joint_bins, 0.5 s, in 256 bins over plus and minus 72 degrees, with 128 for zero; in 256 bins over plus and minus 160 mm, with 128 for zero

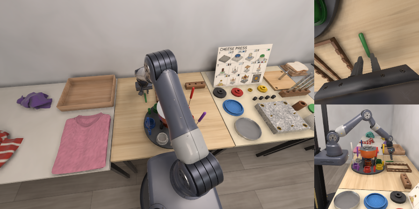R joints -17 63 64 -8 42 21, 644 158 47, 20 -3 -98, -1 100 -4, 24. Torso joints 549. Base. Head -7 54. Camera 14 145 764, 58 -7 -81, -12 -99 0

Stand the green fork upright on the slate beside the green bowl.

129 131 124 133 131 121 55 128 128 128 128 128 128
